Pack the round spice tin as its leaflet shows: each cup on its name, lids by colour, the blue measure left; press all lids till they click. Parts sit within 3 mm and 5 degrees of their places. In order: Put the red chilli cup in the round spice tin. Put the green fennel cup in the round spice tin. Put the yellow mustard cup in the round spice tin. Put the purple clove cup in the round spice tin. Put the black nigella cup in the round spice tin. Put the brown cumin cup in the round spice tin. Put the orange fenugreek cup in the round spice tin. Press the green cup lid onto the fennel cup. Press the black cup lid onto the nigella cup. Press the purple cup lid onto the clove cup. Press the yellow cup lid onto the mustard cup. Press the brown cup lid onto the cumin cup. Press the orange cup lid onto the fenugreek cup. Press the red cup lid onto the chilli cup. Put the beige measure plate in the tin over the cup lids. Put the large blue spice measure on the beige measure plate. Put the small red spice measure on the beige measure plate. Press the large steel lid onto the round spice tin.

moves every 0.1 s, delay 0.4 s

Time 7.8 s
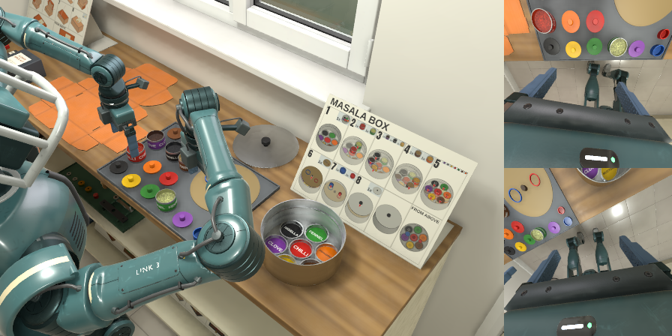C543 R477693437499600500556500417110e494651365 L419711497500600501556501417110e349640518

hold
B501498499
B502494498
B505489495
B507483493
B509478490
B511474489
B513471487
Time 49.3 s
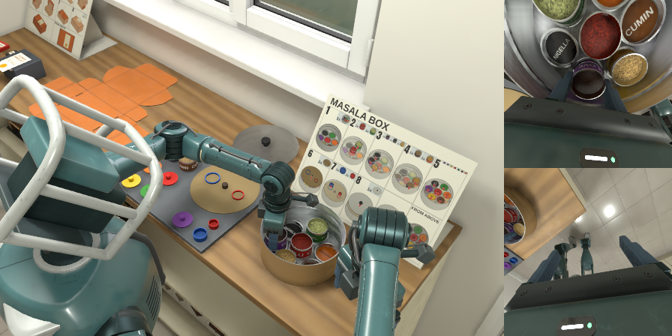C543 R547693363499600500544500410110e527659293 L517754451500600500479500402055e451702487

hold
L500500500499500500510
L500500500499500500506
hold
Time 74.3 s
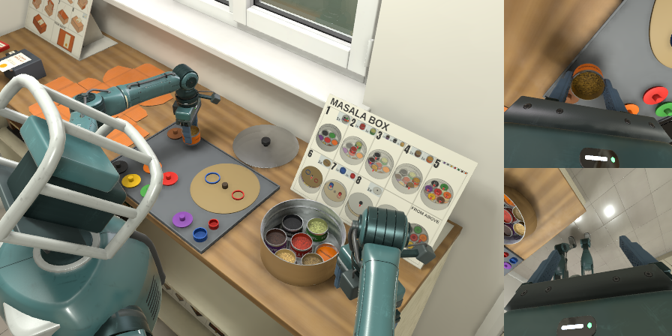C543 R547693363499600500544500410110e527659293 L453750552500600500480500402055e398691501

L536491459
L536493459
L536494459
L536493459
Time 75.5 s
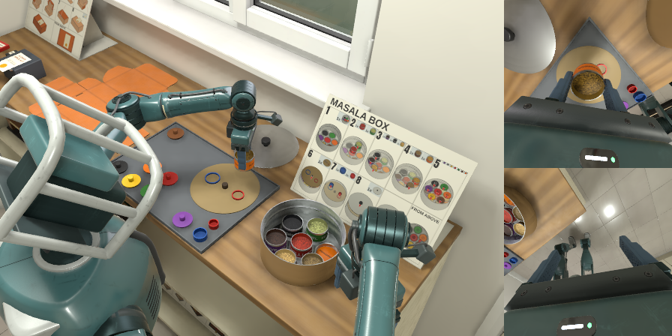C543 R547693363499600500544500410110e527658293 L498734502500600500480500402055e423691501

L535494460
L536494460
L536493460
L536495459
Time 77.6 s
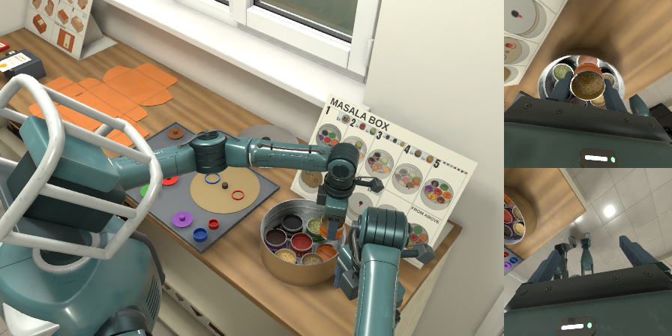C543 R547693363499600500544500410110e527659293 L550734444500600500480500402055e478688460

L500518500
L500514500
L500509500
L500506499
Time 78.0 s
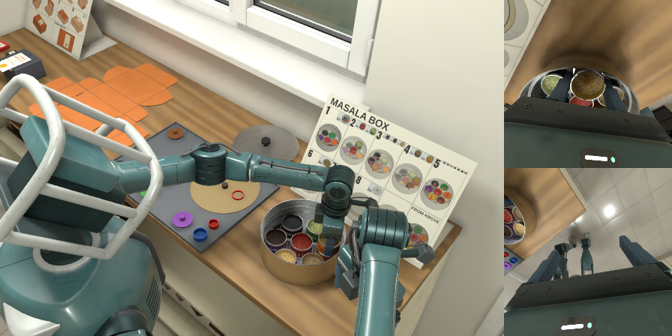C543 R547693363499600500544500410110e527659293 L550751444500600500480500402055e477696459

hold
L500500500
hold
hold
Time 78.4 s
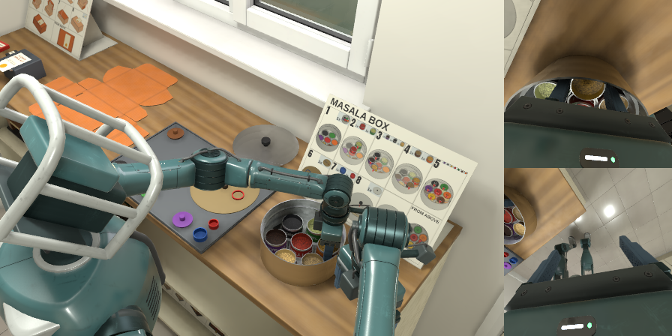C543 R547693363499600500544500410110e527659293 L550757444500600500480500402055e477700458

L500500500500500500510
L500500500499500500506
hold
L500500500500500500500
L500493500
L499479500e500487506
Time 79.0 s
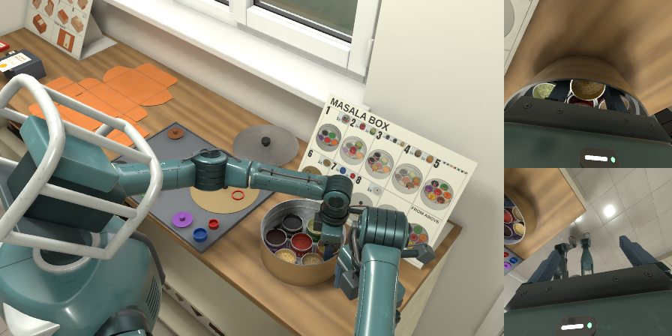C543 R547693363499600500544500410110e527659293 L550757444500600500480500402061e477700458

L496467502500498500500
L489461506500495500500
L478464510500493500500
L467472515500491500500
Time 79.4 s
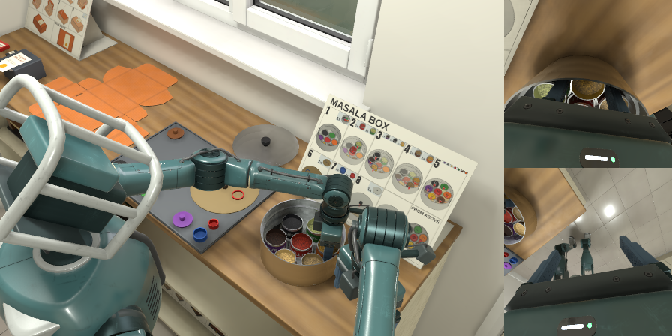C543 R547693363499600500544500410110e527659293 L550756444500600500479500402061e477699459

L458482519500489500500
L453491521499488501500
L452498521499489501500e461505536
L452502521500489501500
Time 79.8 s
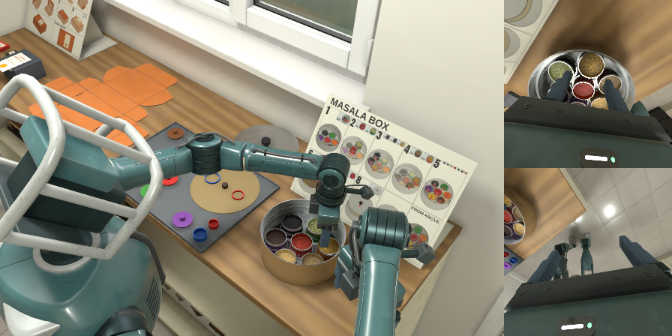C543 R547693362499600500544500410110e527659293 L545741446500600500486500401061e473693467

L451504521500488501500
L451505522499488501500
L451506522499489501500
L451505522499489501500
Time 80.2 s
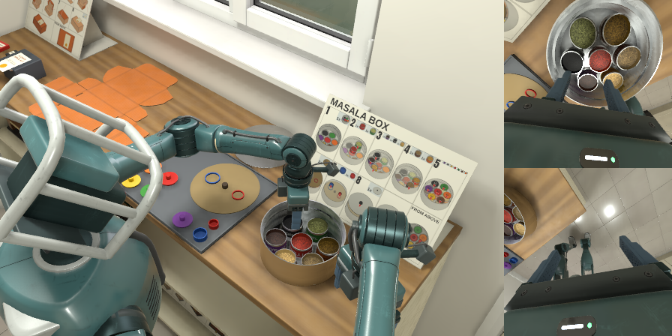C543 R547693363499600500544500410110e527659293 L526735455501600500502500400061e458695484

L451505521500489501500
L451505521500489500500
L452505521500489500500
L452505522500488501500
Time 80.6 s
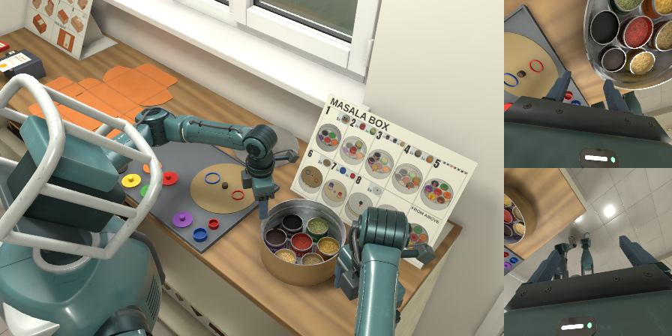C543 R547693363499600500544500410110e527659293 L504737464500600500520500402061e438697496

L452505522499488501500
L452504521499489501500
L452504521500489501500
L452505521500489500500
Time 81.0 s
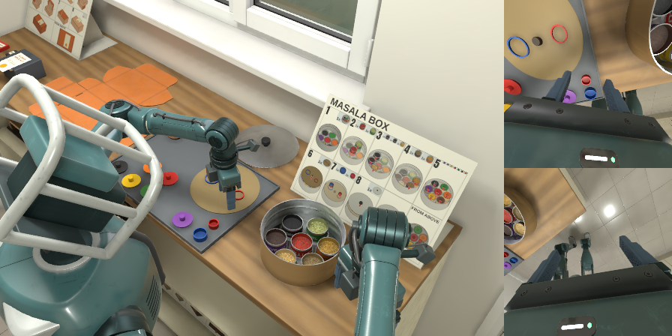C543 R547693363499600500544500410110e527659293 L485739473501600500534500406061e414695501

L452506522500489500500
L452507522500489501500e453473478
L454509521500489501500e458474475
L457512520500489500500e466475475
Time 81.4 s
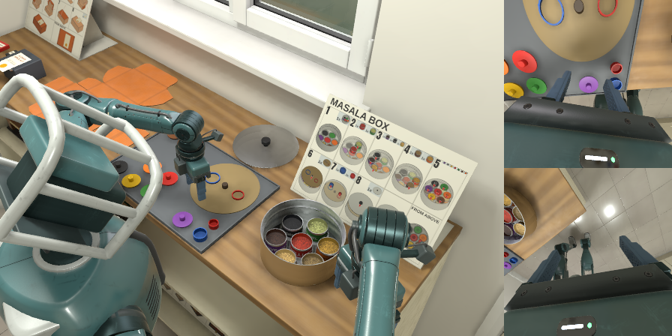C543 R547693363499600500544500410110e527659293 L461741483500600500552500415061e388687500

L462513517500491500500e474481478
L472511513500493500500
L483508508500496501500
L493504503500498501500
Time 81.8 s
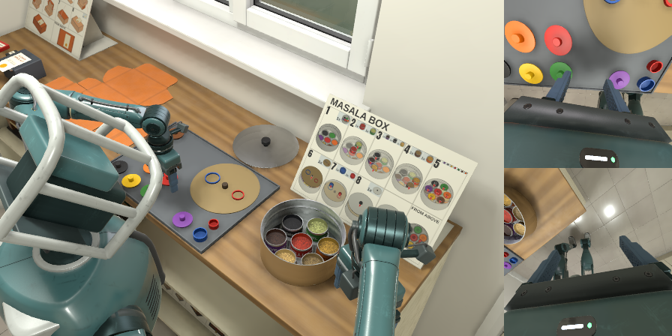C543 R547693363499600500544500410110e527659293 L443743491500600500564500423061e367674490

hold
hold
L501510500500500500467
L501519501
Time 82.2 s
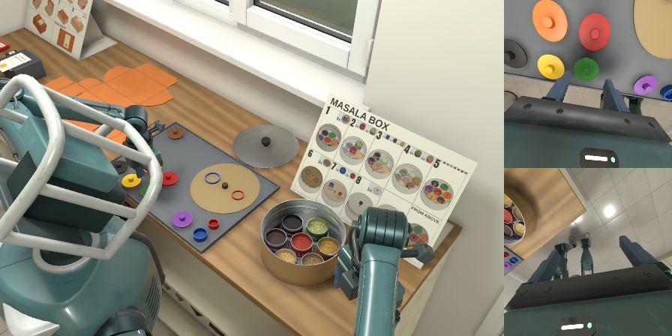C543 R547693363499600500544500410110e527659293 L427749498500600500573500432061e359668483

L501519501
L500514500
L500509499
L500505500
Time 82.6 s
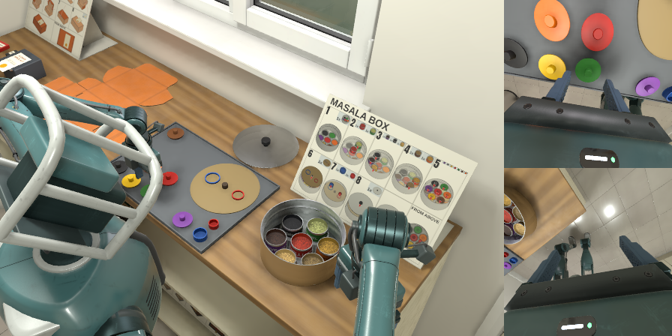C543 R547693362499600500544500410110e527659293 L427751498500600500574500433061e359668483

hold
hold
hold
L500500500500500500472
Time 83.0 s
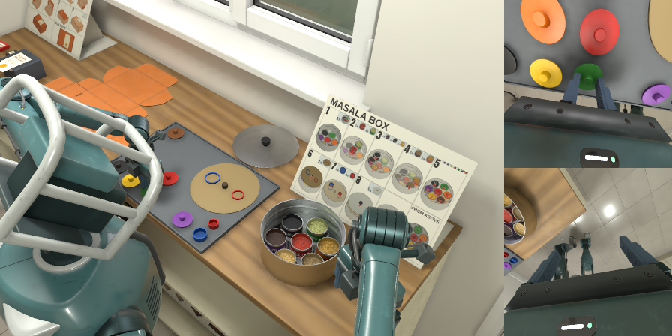C543 R547693363499600500544500410110e527659293 L427757498500600500574500433029e362669485

hold
hold
hold
hold
hold
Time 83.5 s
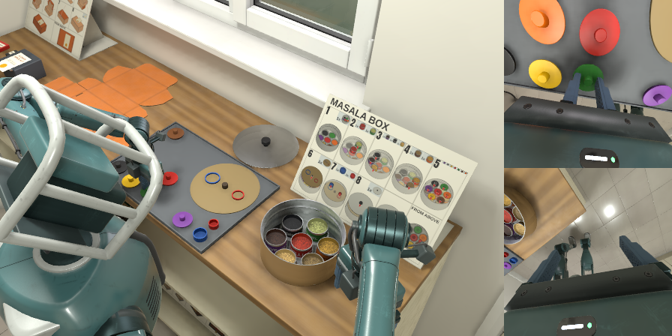C543 R547693363499600500544500410110e527659293 L427758498500600500574500433024e362669485

L502492500
L506479499
L515470495
L528469490
L540474487
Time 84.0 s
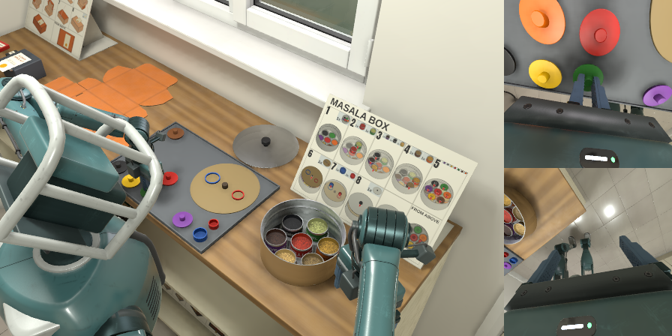C543 R547693363499600500544500410110e527659293 L427758498500600500574500433015e362669485

L547481485
L550487484
L551491483
L551493483
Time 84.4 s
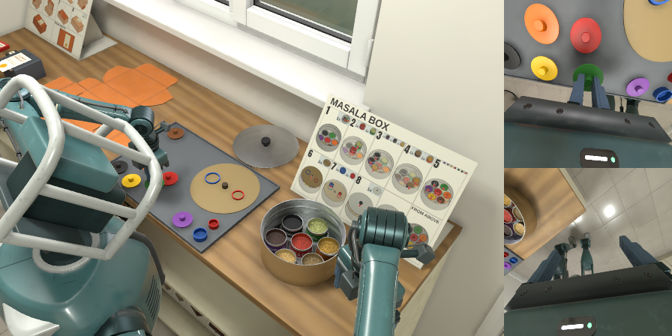C543 R547693362499600500544500410110e527659293 L434747496500600500574500433015e363671487

L551493483
L552493483e558520509
L552493483
L552493483
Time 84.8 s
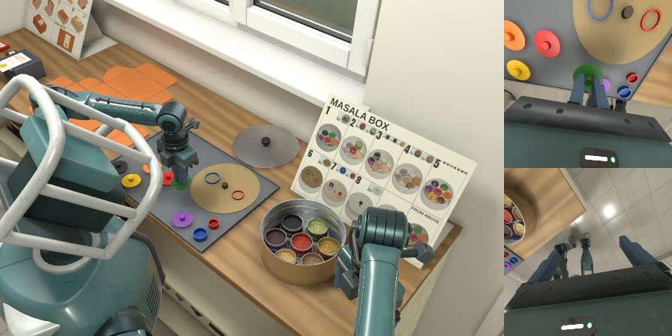C543 R547693363499600500544500410110e527659293 L456740489500600500574500433015e382683498

L551493482
L551493483
L551493483
L551493483
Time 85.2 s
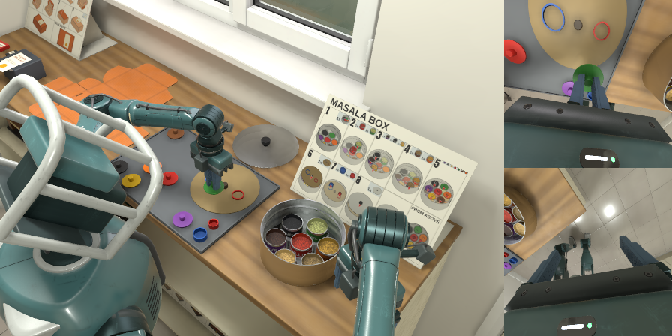C543 R547693363499600500544500410110e527659293 L479737482500600500574500433015e408693502

L551494483
L552495483
L552497483501500499500
L551500483
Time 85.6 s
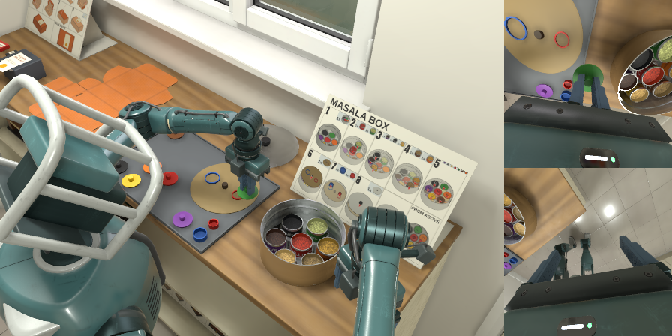C543 R547693363499600500544500410110e527659293 L501734474499600499574500433015e433696498

L550504484e540490466
L543507487e531490469
L531510491
L519509495
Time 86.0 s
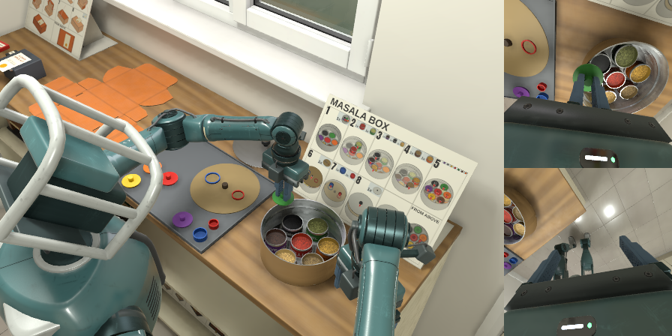C543 R547693363499600500544500410110e527659293 L521731468499600499574500433015e455694487

hold
hold
L500500500
hold
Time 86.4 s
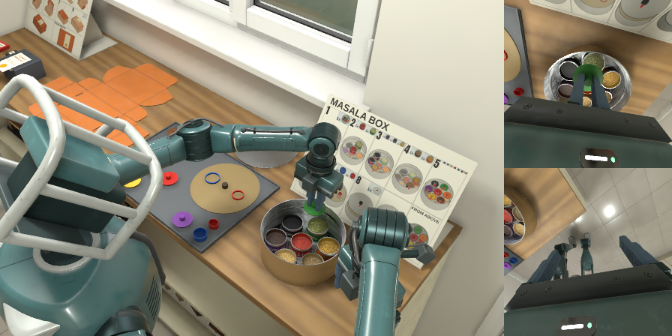C543 R547693362499600500544500410110e527659293 L541733461499600500574501433015e470691473

L500506500
L500517500
L500526500
L500529500
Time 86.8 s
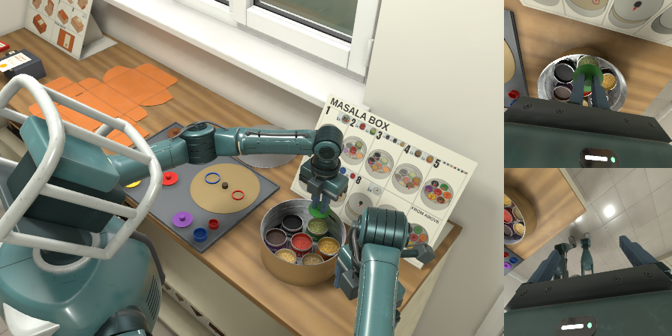C543 R547693363499600500544500410110e527659293 L544735460500600500574500433015e471691471

L500525500
L500517500
L499513500
L500512500
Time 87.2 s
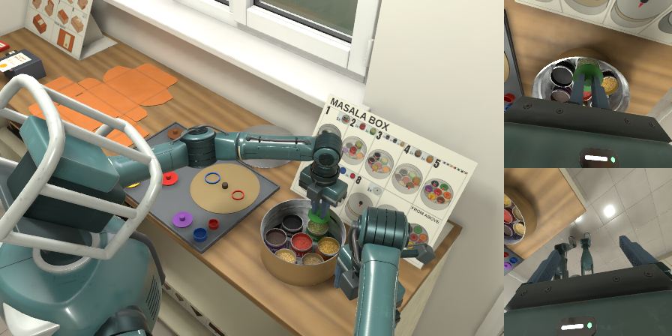C543 R547693363499600500544500410110e527659293 L544740460500600500574500433015e471694471

L500513500
L500518500
L500521500
hold
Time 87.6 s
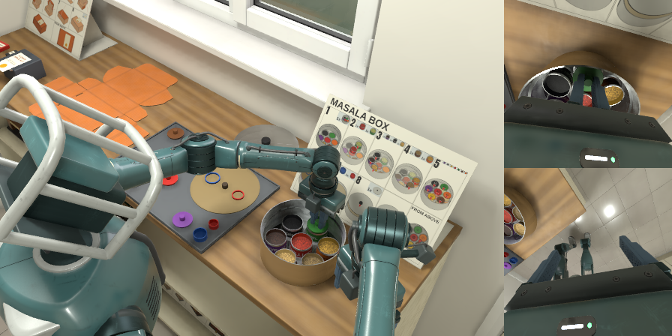C543 R547693363499600500544500410110e527659293 L544750460500600500574500433015e470698470

L500516500
L500507500
L500503500
hold
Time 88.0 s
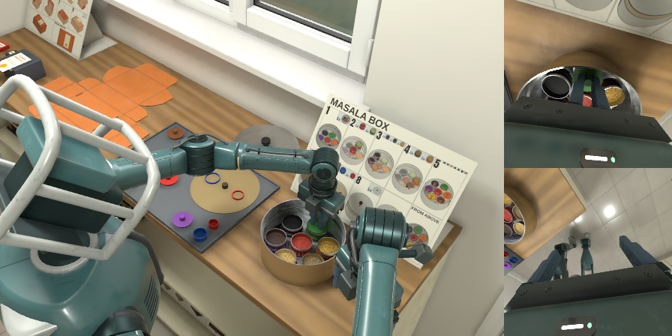C543 R547693362500600500544500410110e527659293 L544751460501600501574500433015e470699469

L500502499
R500500500
hold
L500500500500500500500
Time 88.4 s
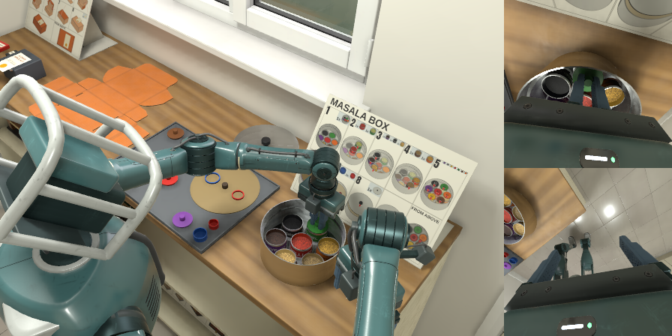C543 R547694362499600500544500410110e527659293 L544751460500600500574500433015e470699470

hold
hold
hold
L500500500500500500513
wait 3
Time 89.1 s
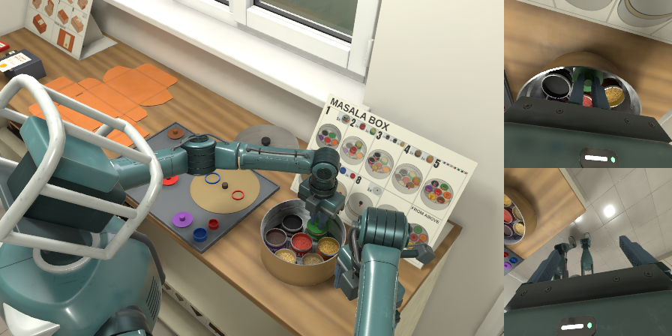C543 R547693362499600500544500410110e527659293 L544751460500600501574500433015e470699470

L500496500
L498484501
L494473503
L485467506499501500500
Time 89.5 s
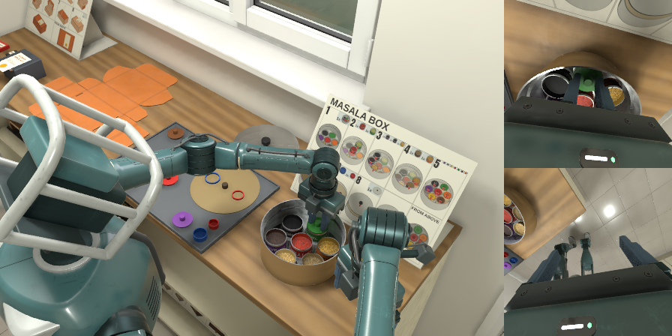C543 R547693362499600500544500410110e527659293 L544751460500600501574500433028e470699470

L474469511
L464477517
L457485520
L453494521
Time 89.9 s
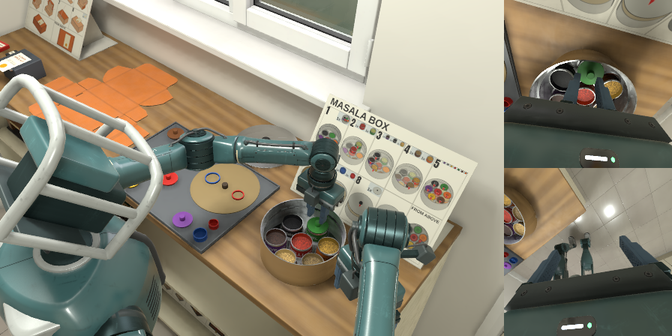C543 R547693362499600500544500410110e527659293 L542742461500600500574500433028e469696472

L452500521e455502530
L452503521
L452505521
L452505521
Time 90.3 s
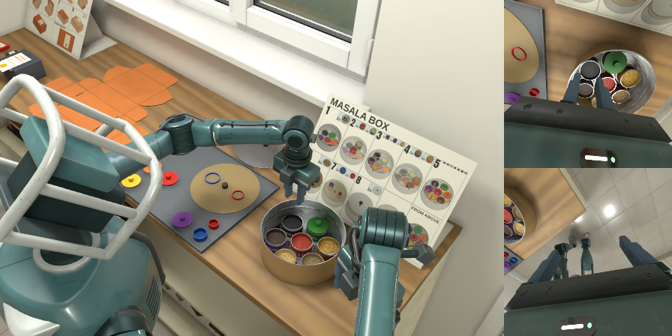C543 R547693362499600500544500410110e527659293 L526733469501600500573499432028e457695484

L452505521
L453505521
L453505522
L453504521
